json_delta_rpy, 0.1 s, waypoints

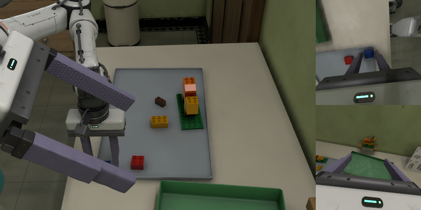R 458 -74 439, 78 14 -61, 17 -98 0, 128. L 316 231 30, 0 0 -100, -99 -10 0, 50. Base. Camera 551 -408 774, -11 76 -64, 99 12 -3

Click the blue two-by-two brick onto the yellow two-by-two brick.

{"right": {"position": {"x": 0.1, "y": 0.7, "z": -0.3}, "rotation": {"roll": 0.1, "pitch": 0.4, "yaw": 0.0}}, "left": {"position": {"x": 0.6, "y": 0.0, "z": -1.2}, "rotation": {"roll": 0.0, "pitch": 0.1, "yaw": 0.4}, "grip": 0.19}, "base": {"forward": -0.2, "left": 0.0, "turn_left": 0.0}}
